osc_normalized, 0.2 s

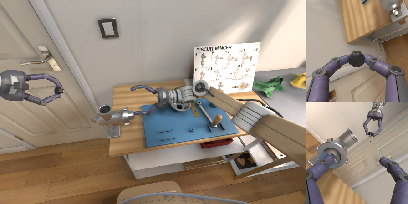R 461 8 183, 0 100 0, 65 0 76, 89, tips 0 -53 146, 0 52 146. L 497 300 255, 49 -50 -72, -74 20 -64, 23, tips 0 19 145, 0 -20 146. Base. Head -9 49. Camera 100 -11 582, 65 -11 -75, -16 -99 0

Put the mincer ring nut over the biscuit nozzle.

[-0.017, 0.022, 0.000, 0.000, 0.000, 0.000, -0.40, 0.000, 0.000, 0.000, 0.000, 0.000, 0.000, -0.001, -0.002, 0.001, 0.000, 0.000, 0.000, 0.87, 0.000, 0.000, 0.000, 0.000, 0.000, 0.000, 0.000, 0.000, 0.000, 0.000, 0.000]
